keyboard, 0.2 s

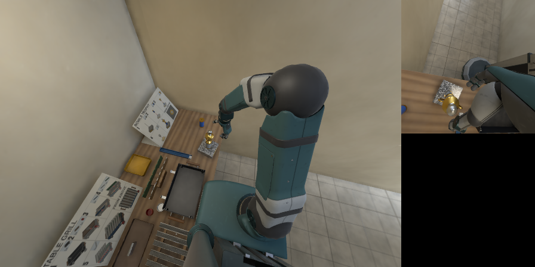R 108 673 450, -42 80 43, 56 60 -57, 79, tips 15 0 125, 21 94 126, 4 94 125. Camera 1026, 0 85 52, 100 0 0

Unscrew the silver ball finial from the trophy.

> a6 f10 w3 q1 x7 thumb 0 4 0 index 0 -4 0 middle 0 -5 0
